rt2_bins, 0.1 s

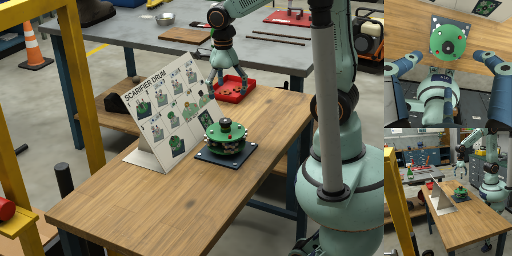R 334 7 250, 0 0 -100, -33 -94 0, 100, tips 0 -58 146, 50 29 147, -50 29 147. Base. Camera -364 1314 975, 47 -73 -50, -86 -51 -7

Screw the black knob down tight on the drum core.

1 128 128 128 128 128 128 76 128 128 128 128 128 128 128 128 128 128 128 128
